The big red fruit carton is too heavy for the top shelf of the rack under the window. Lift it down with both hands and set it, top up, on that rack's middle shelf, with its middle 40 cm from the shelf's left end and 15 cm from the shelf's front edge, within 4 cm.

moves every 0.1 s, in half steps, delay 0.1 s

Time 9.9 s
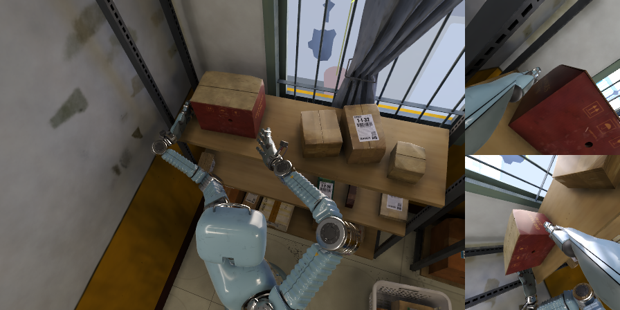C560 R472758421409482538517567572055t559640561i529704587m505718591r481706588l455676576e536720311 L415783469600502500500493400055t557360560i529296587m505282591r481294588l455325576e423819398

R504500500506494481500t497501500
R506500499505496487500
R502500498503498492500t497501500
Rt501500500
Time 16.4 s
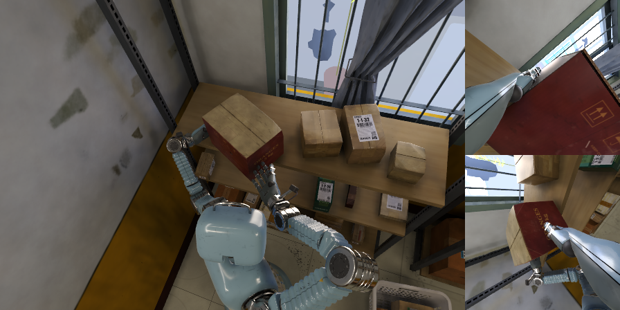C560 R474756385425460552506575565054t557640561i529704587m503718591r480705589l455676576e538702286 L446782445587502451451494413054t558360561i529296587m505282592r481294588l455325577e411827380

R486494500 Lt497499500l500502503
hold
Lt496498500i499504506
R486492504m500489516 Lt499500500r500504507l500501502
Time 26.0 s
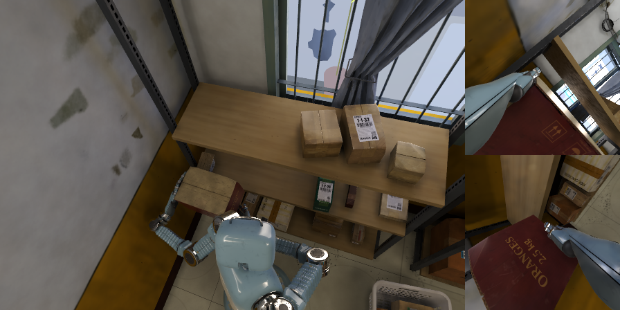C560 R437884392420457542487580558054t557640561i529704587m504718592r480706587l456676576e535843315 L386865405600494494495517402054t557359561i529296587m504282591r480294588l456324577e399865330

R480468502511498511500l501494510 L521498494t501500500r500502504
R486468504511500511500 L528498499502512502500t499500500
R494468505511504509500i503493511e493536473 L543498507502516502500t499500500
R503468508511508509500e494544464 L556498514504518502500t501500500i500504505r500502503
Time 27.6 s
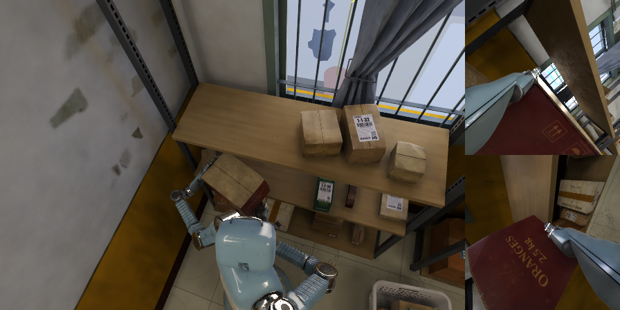C560 R465886399439458567509580559056t557640561i529706584m505718591r480706587l455676576e541852301 L422865428592493461462518409054t557359561i530296587m505282592r481294588l456324576e406871350

R517466522515510508500 L571500524502524502500m501504506
R515470523513510509500 L567502521502522504500t501500500
R508474521511508511500i504492513m500499502 L556506514500520504500t501500499
R502480522511504511500 L545512509499516506500t500500499i500503505r501501500
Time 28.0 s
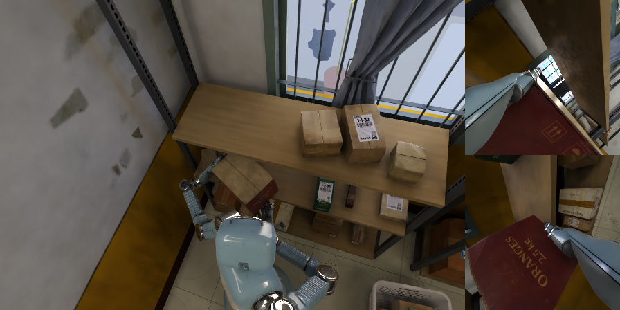C560 R474886402447458574515581557056t557640561i530706584m505719589r480706587l456675577e541853299 L434866436587494451452517414054t558360561i529296588m504283593r480294589l456324576e408871360

R496484519510500513500 L534516502497512508500t499500499m501503505r501501500
R492488517508498515500i503492512l501494510 L528518497495510509500r501501499
R490492515506498513500i503491513 L526518495495508509500i500503504m501503504r501501498
R492492515506498513500i503491513 L524516495495508511500t502501500r501500496
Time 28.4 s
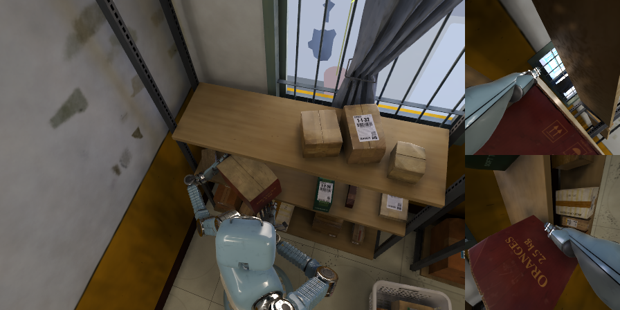C560 R477890404452458577512583554055t557640561i530705586m505718591r480706587l456675577e541855298 L440870441585496448449511415054t557359560i529296588m505283592r480294589l456324576e409871365

R493492513508498513500l501494509 L522514500495508511500t503501501r501499495
R497494508508498513500 L520512502497506508500t503501501r500499496
R498498498505498511500l501495508 L516510502497504508500t502501501i499503505m500504506r499500500
R503504490505500508500l501496506 L511512505497504506500t499499500i498503505m499502504r500500503
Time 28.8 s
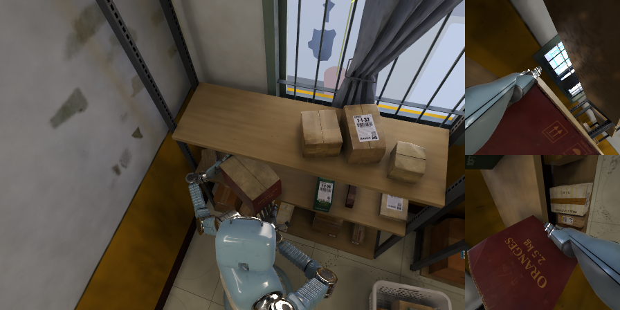C560 R479895404455457578506586551053t557640561i530702590m505718592r480706587l456674580e540856296 L442874443585498448448503415054t560361561i530297588m506283592r481293584l456324576e409870366

R512500479l501497505 L505508506498502504500t497499500m498501503r500500503
R518496466i501497504 L500504504i499501502
R520492460506498497500i500499502l500501500 L498500502m499499498
R514486460509496491500i499500501l499503496 Li500498497m500498496
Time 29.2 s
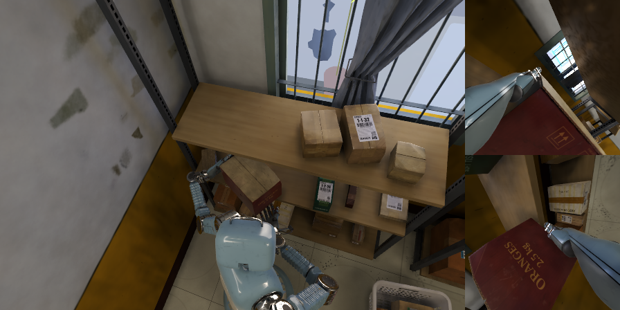C560 R482896399456454578503585552051t557640561i532698596m505718592r480706587l457671585e541859290 L444876444585500447447500415051t557360561i528299592m505285596r481293587l456324576e409870368

R500482466512494483500i498500500l499503494 L500500502i501497495
R487482473514494478500i498505492l500501497 Lm500498497
R481480478515494476500i498506490l499503495 L502498500500502500500
R479482478515492474500 L500498500
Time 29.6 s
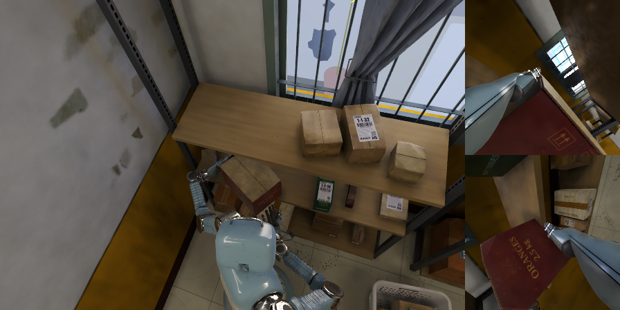C560 R482892392448454572511580559052t557640561i530699595m505718592r480706587l456672583e544858284 L444876445585500447447500415054t557360561i529297588m505283592r481293587l456324576e409869368

R479484478515492474500 L500498502
R479484478517492474500i500501499l499503495
R479486478517492474500 L502500500
R479488478515492474500
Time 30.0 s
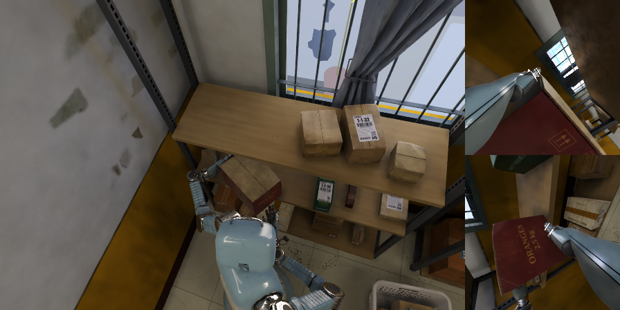C560 R477889386435458563523569569054t557640561i529704587m505718592r480706587l455676577e545858283 L444876445584500446446500416054t557360561i529296587m505282591r481293587l456324576e409869369

R482490480515492474500l500501497 L502498500500502500500
R484490480517492474500
R486490479517492474500l500501498
R488492481515492474500l500501498 L502500502
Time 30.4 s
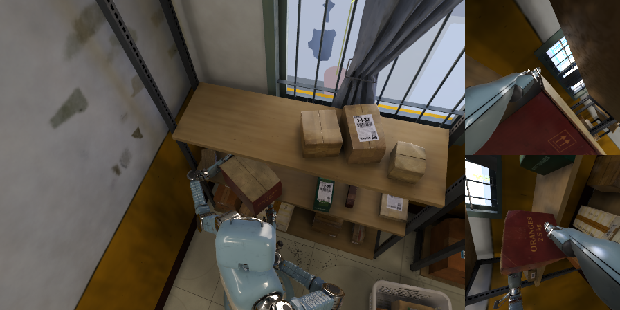C560 R472887381423466554531554578055t557640561i529704587m505718592r480706587l456675578e545858282 L444876445584500445445500416054t557360561i529296587m505282591r481293587l456324576e409869370

R490494483515492474500
R490494483515492474500
R490494483515492474500 L500498500
R492494485515492474500 L500498500500502500500
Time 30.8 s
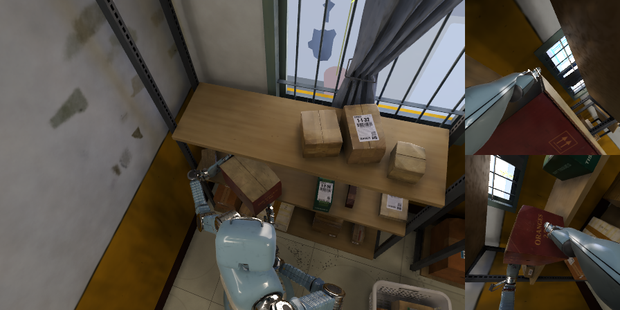C560 R469886377414477546536537586055t557640561i529704587m505718592r480706587l456675578e546857282 L444876446584500445445500416054t557360561i529296587m505282591r481293587l456324576e409869370

R493496489514494478500 L502500500
R489498495512494483500 L504500498
R485498506509496487500 L505498493500502500500
R482498516503498494500 L507498491
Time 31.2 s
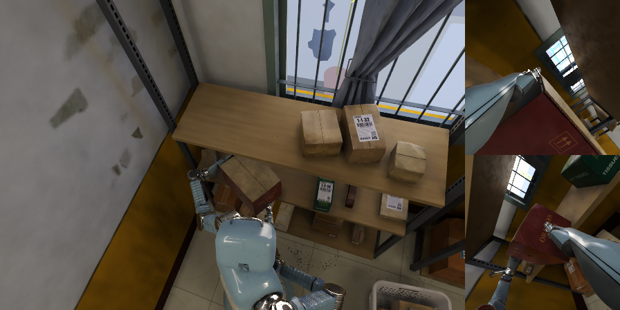C560 R466886374409487540537521591055t557640561i529704587m505718592r480706587l456675578e547856283 L445876445583500445445500417054t557360561i529296587m505282591r481293587l456324576e409869371

R483498524502498498500 L507500491
R485496532500498498500 L509498493500498500500
R493494547m500497504 L510498499500494500500t499499500m500501502r500501502
R500490556500492500500m500495508 L513498505500490500500m500502503
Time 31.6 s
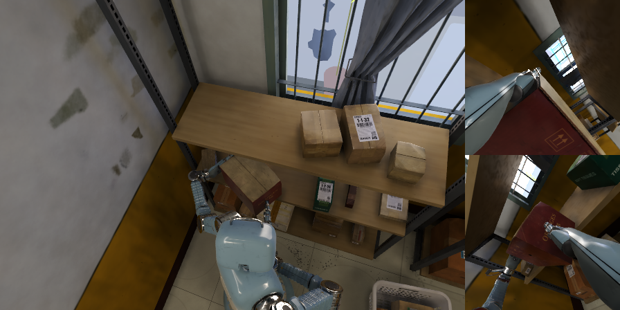C560 R464886379409491541539519590056t557640561i529704587m505722585r480706587l456675578e544857286 L446876444584500446446500416055t557360561i529295585m504281589r480293586l456324576e410870368

R509488559500488500500 L515498508500486500500t500500499i500501502
R513484563502486500500m500495510 L517498512502482500500i500500501
R516482567m501495511e507464545 L522496516502480502500t501500500m500499500
R514480567504480502500m502494512r501500501e505466546 L522496516500478502500t500499500m500499499
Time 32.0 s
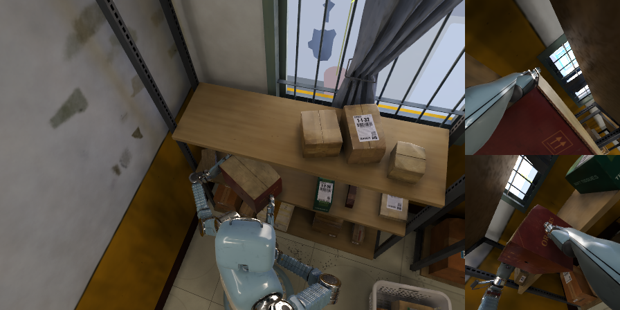C560 R468887388411495545544521587057t557640561i529705586m504723581r480706587l456675578e544855292 L446875447588499453453500412053t556359560i529296587m504283592r481294588l456324576e412872365

R511480565504480502500m503493514r501500501e502470540 L524498515500478502500
R507480564504480502500i501498503m503492515r501499503e496476537 L524498515500478502500t499500500
R505480564504480500500m504491516r501498504 L526500515502478500500
R503482562i501497505m505490518 L530500513502478500500t501501501m500498495
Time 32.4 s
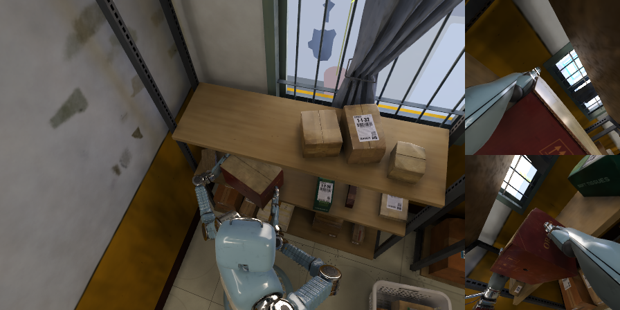C560 R476886402411499545544522587058t557640561i528706584m502723582r480708585l456675578e544849300 L449874453595500469469499405053t557359560i529296588m504284595r481294588l456324576e415875360

R501482560504482504500i502496506m506489519r502497505 L532500513500478502500i500500499
R497484561502482504500i502496507m507488520r502497506 L534500512500480502500t500500501m500498494
R495484561500482504500i503496507m508487521 L536500512502480500500m500498494
R492484557500484504500i503497506m508487521e470510521 L538500514502480502500m500498493
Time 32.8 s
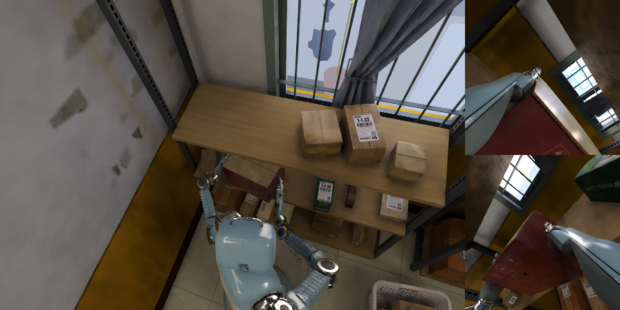C560 R482886414410502544544520588057t557640561i528706584m501721584r479708585l456675578e542846306 L451874457599499485485500401054t557360561i529296587m504284595r481294588l456324576e421878355

R490484551500484502500i503496508m508487521r502496507e465520514 L538502514500482502500
R487484542i503495509m508486522e470510519 L538502512500484500500t500500499
R479484529502484500500m507485522r501496507e483492524 L535500510500488502500m501500500
R471484513i499496506m504485522 L533500506500492502500m500501503
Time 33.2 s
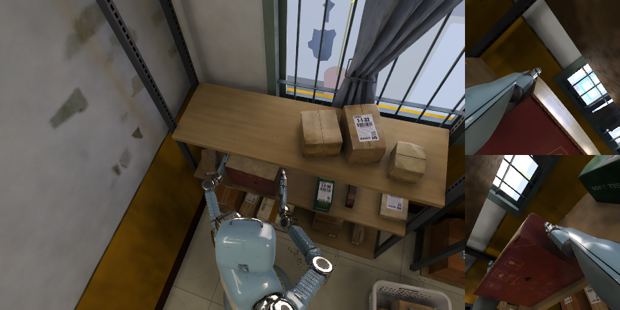C560 R487886425410500545543524587055t557640561i531704587m506719589r482707586l456675578e535851308 L453874461600499499499500400054t557359561i529296587m504282589r481294588l456324576e427880353

R462482502 L532500502
Ri497498503m500487519r498497505 L530500501t500499500m500500501
R455482491i497499501m499487518 L528500501
Rm498487518r497497504 Lt499500500
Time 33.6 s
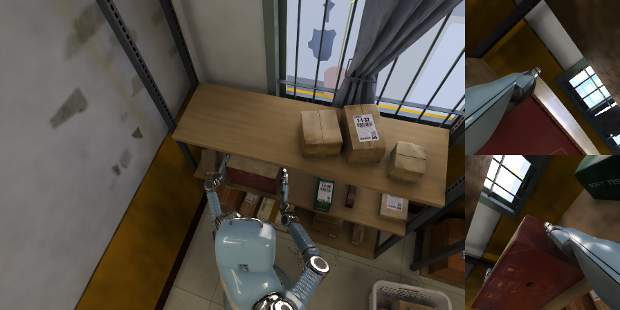C560 R489886429411498546544528586053t557640561i531702590m512717592r483706588l456675578e533852309 L453874462600499501501500400054t558359560i529296587m505282591r481294588l456324576e428880352

Ri498499501m498487518 Lt495498501
Ri499500501m497487518 Lt497499501
R461480490m496487518r499498503 Lt494498500
Rm496487518 L534500498t496500500
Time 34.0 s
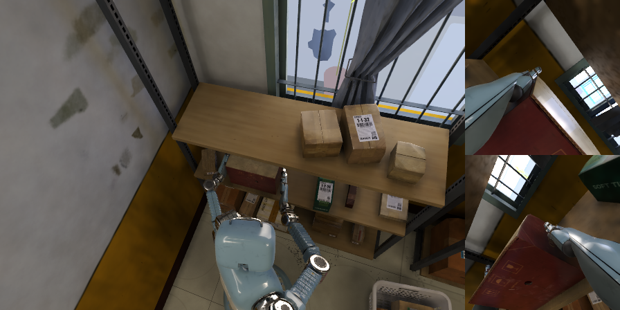C560 R488886429410501544543525587054t557640561i528703589m508718592r480705589l456675578e533851310 L453874463600499502502500400054t557360561i529296587m505282591r480294588l456324576e427880352

Ri500500501 Lt501501500
R461482490i501500501m497487519 L536498496t504502500
R461482494i501500500r502499503 L536498498t505501500r499501500
R460482500i501497504 L538498502t505501500l499501501
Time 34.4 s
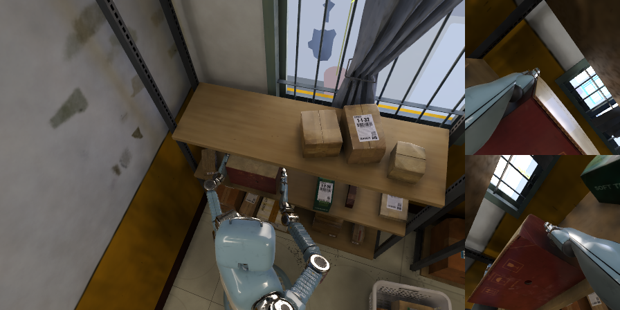C560 R488886429410502544543523587055t557640561i528704588m505718591r478705588l456675578e534851310 L453874463600499502502499400054t554359560i529296586m505282591r481294587l456324576e428880352

R460480506i501499501r503498503 L539498510t505501501
R457480513r502499502e492464537 L538496518t500500501i500500501r500501502
R456482519i501500498r502499502e489460544 L541496524
R456482519i500500498m496486520r502498504l499501497e492448551 L539496524t497499500r501501503
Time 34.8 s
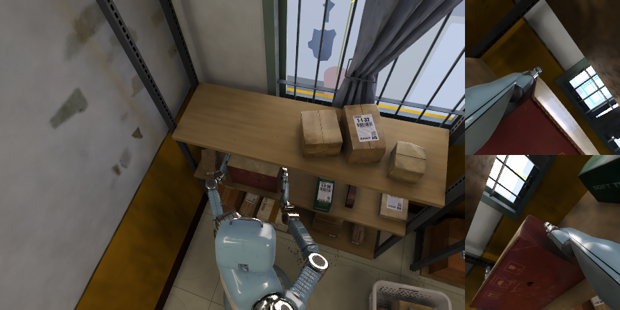C560 R490886432411499546544526586054t557640561i529703589m506718591r480707587l456675578e531851312 L455874465600498502502500400056t561361561i529295586m505282591r480294587l455324576e429880355

R454480517i500500498r501498503e494442553 L535494522t497499500i500500499
R453480511i500500497m495485520l499501498e495444547 L534494516t499500500i500499498r501501502l501500501
R452480505i500499497m494485520e498450538 L531496510i500500499r501500501
Rm494485521r501497505l500502496e502456532 L530496503t501500500i500501501
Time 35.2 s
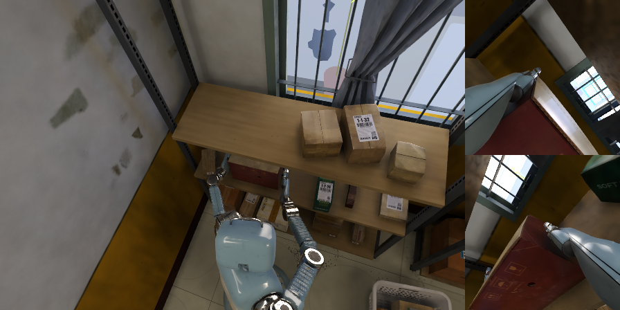C560 R491885437412499547545527585055t557640561i530704587m507719590r481707586l456675579e528848316 L457874470600498502502500400054t556359561i529295586m505282591r480294588l455324576e429880359

Ri500498500r501496506 Lt500500499
Ri500499499m496484523l500501497 Lt501500500r500501501l500501500
Ri500499501r501496507l499501498
Rm497483524r501496507 Lt501500500i500500501l500501501
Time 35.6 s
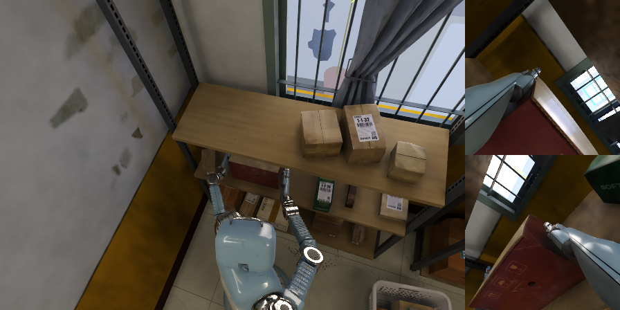C560 R491885438411501546545526586054t557640561i530703585m504719589r480707585l456675578e527848317 L457874471600498502502500400054t556359560i529296586m505282591r481293588l455324576e429880360

Ri499500502r502495508 Ll501501502e543508503
Rm497482525l500501497 L530496499t501500500r500501501l500500501e574510514
Ri499500502r502495508 Ll501501503e585508521
Ri500500502m497482525r501495508 Le587504524
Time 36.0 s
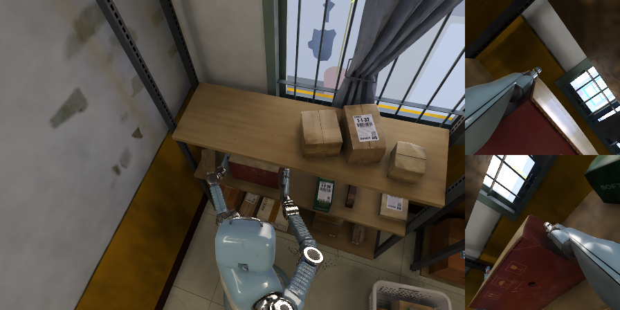C560 R491885438411501546545526586054t557640561i529703586m504719590r480707586l455676576e527848317 L457873471600498502502500400055t558360560i529295587m505282591r480294587l455324576e436881362

Ri500499503l500501498 L528498497r500501502e588498528
R451484491i500498504r502495509 Lt499500500l500501502e586490533
Ri500499503m498482525 Lt498500500e585484537
Ri500499503m498482524l499502496 Ll500501501e581480539
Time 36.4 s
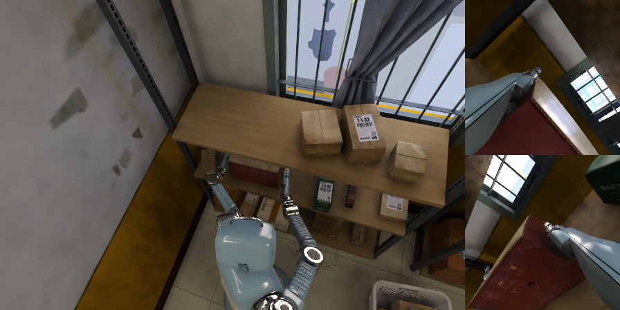C560 R491885438411501546545526586054t557640561i529703587m504718591r480706588l456675579e527847317 L457873471600498503503500400054t558360560i529296587m505282591r481294588l456324577e451880369

R451484489509478491500i500499503r501496507 Lt499500500l499501501e566482531
R455484491509480491500i500500501l499501498 L528498497e544486517
R463486492507484493500i500501500l500501497 L522498498l499501502e525492507
R471488493506488497500i500501499r501496505 L516498498t501500501
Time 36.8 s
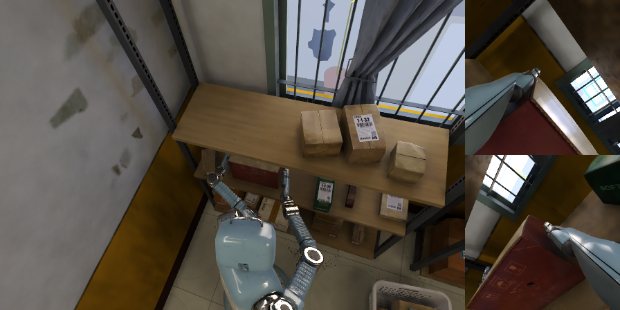C560 R491885438412502547545526585054t557640561i529703589m504717593r481705589l455676577e527848317 L457873471600498503503500400054t555359560i529296587m505282591r481294588l456324576e461876377

R485490490504490500500 L508498497500500502500
R498490484500492502500i500501498m498486518l499501497 L498498496500500500500t500500501r500500501
R505492473499494508500i500500499m499487516r499502497 L484500486t501500500
R507492457m500488513r499504494 L472500467
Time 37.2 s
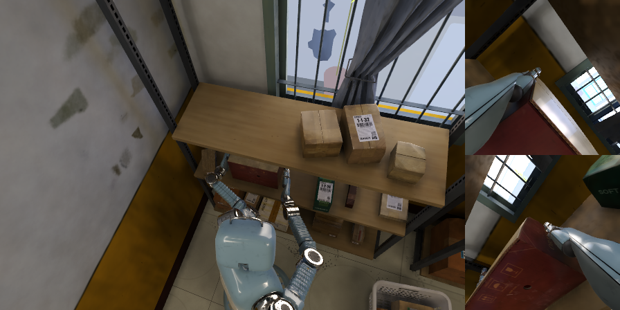C560 R493886438412504548547524585051t557640561i529704588m503712601r482702594l456675579e528850315 L456874471600498502502500400054t556359561i529296587m505282591r480294588l455325577e460876378

R497492438m500493507r499504494l500502496 L463498444l501500500
R493492424500496502500m500498502e474598392 L461498424r500500499l500500499e493516458
R491492417m500502498e455596390 L460500410t501500500l500499499e486518445
R494494414m501507492e471562403 L459500406t500500499
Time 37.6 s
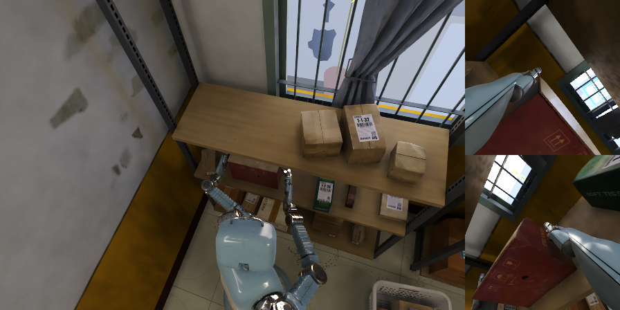C560 R494886426411501546545527585046t557640561i529704587m503700614r481706588l456674580e527863299 L449874460600499503503500400054t558360561i529296587m505282591r480294589l455325578e458879371

R493496416m501511487l499502496e484542411 L463498406t501500500
R491498417m501511486e489530417 L463498407t497499500l500499498
R489498417m501510485e493522418 L461500406t498499500l500499497
R489498419l499502496e495516420 L461500406e495504472
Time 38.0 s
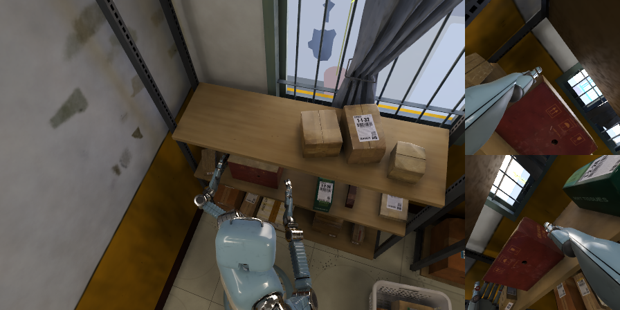C560 R493885409412502547545526585050t557640561i529704587m504710604r481706588l456675579e520875279 L441874442600499503503499400055t559360561i529296587m505282591r480294588l455324577e456882358

R490498425e498508426 L466500411e504500498
R490500433l500501498e503502433 L471500423t501500500l500499499e498500498
R492500449l500501497e504498449 L475500442l500499497e491502495
R494498466e507498469 L484500462l500499498e489502493
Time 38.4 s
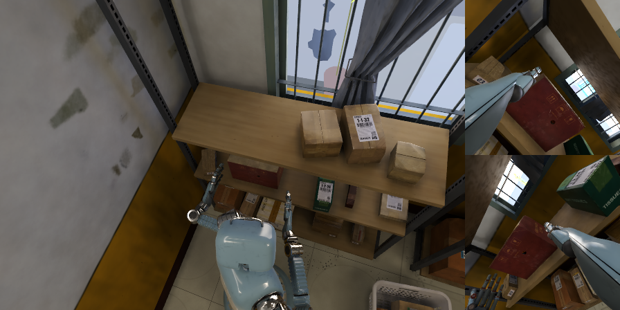C560 R491885391412501547545526585054t557640561i529704587m505717592r481706588l455676577e517878262 L432874420600499503503499400054t558360560i529296587m505282591r480294588l456325578e456882353

R498498484l500501498e508496485 L492500481l500500499
R499500494l499502497e508498495 Lt499500500
Re506498499 Lt498499500
R500500500500500500500
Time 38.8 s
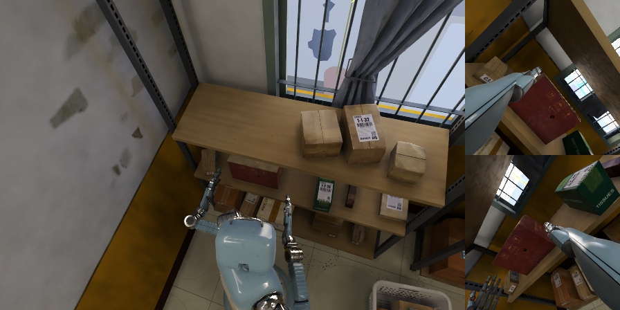C560 R490885386411501546545526586054t557640561i529704587m505717591r481706588l456675578e517878257 L430874414600498503503499400055t558360560i529296587m505282591r480294588l456324576e454883352

Lt499500500
hold
hold
hold
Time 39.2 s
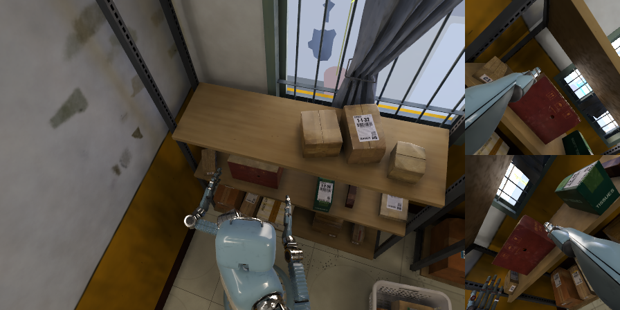C560 R490885386411501546545526586054t557640561i529704587m505717591r481706588l455676576e517878257 L430874414600498502502500400054t557359560i529296587m505282591r480294588l456324576e454883352

hold
hold
hold
hold
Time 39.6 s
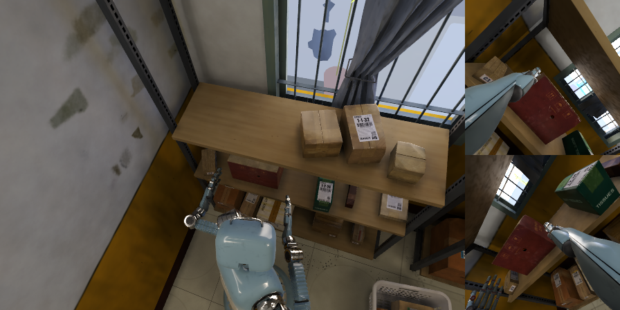C560 R490885386411501546545526586054t557640561i529704587m505717591r481706588l455676576e517878257 L430874414600498502502500400054t557360560i529296587m505282591r480294588l456324576e454883352

hold
hold
hold
hold
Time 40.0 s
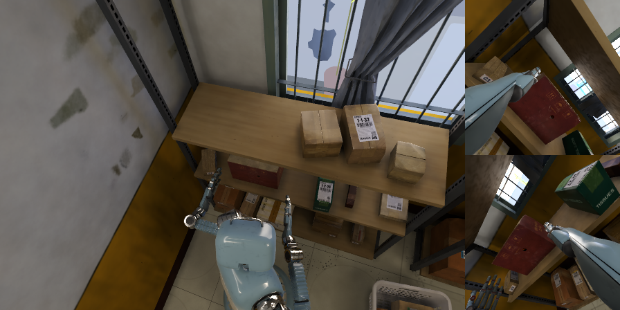C560 R490885386411501546545526586054t557640561i529704587m505717591r481706588l455676576e517878257 L430874414600498502502500400054t557360560i529296587m505282591r480294588l456324576e454883352

done
